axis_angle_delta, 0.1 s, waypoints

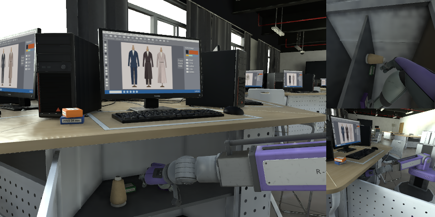R 562 -471 120, -21 -74 -63, 92 -36 12, 86, tips 15 -3 122, 23 97 121, 6 98 123, -9 32 78, -18 33 70. Camera 665 366 498, -15 -98 -11, -99 15 1

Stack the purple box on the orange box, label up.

position: -2.2 -7.8 -3.0; rotation: -0.27 -0.09 -0.96 5.3; gripper: 8.6; thumb: 0.0 -0.1 0.0; index: 0.0 0.0 0.0; middle: 0.0 0.0 0.0; ring: 0.0 0.0 0.0; little: 0.0 0.0 0.0
